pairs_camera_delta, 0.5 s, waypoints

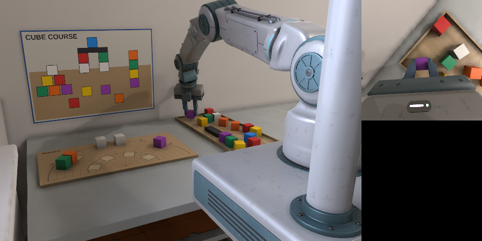R 42 -34 1303, 10 82 56, 96 8 -28, 29. Base. Camera 382, -1 -96 -29

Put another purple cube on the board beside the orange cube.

position x=-62 y=-13 z=-76 rotation rx=+0.0 ry=-1.5 rz=-0.3 grip=-29
